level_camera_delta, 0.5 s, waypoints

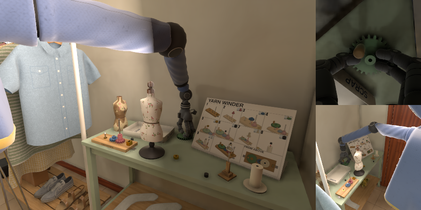R 167 455 1048, 0 100 0, 38 0 -93, 30, tips 0 -27 158, 15 25 160, -15 25 160. Base. Camera 469, 0 24 97, 100 1 0

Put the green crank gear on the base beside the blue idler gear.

R500501500500500500486t500507501i500493501m500492501 B500500500
